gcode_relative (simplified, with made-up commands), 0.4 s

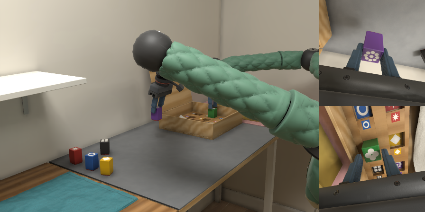R 784 -374 83, 1 0 -100, 0 100 0, 40. L 835 43 147, 26 0 -97, -1 100 0, 35. Base. Camera -121 1277 564, 59 -77 -25, -80 -60 -1

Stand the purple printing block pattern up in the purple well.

T1 G91 G1 X-18.0 Y-20.0 Z49.0 A0.1 B0.0 C-0.2 S40.1
T2 G91 G1 X6.2 Y-52.6 Z-0.6 A0.0 B0.0 C0.0 S25.1
